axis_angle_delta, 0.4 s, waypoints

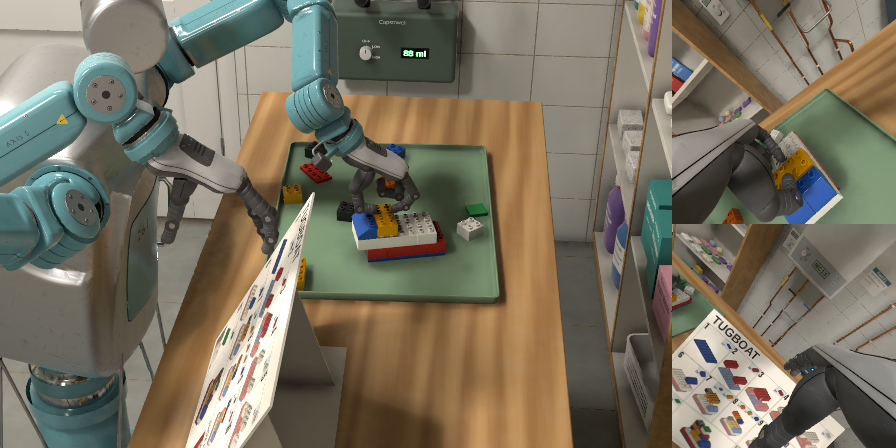R 370 -392 320, 0 0 -100, 100 0 0, 96, tips 15 -12 123, 21 106 124, 4 106 125. L 538 62 72, 0 0 -100, -98 -22 0, 11, tips 17 -29 106, 18 -65 108, 6 -44 64. Base. Camera 620 -1457 1036, -9 84 -54, 100 10 -1

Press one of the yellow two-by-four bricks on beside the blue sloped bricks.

left position: 0.1 0.1 0.1; rotation: 0.31 -0.95 0.01 1.3; gripper: 0.4; thumb: 0.0 -0.5 0.0; index: 0.0 0.5 0.0; middle: 0.0 0.0 1.0
base: 0.0 0.0 0.0
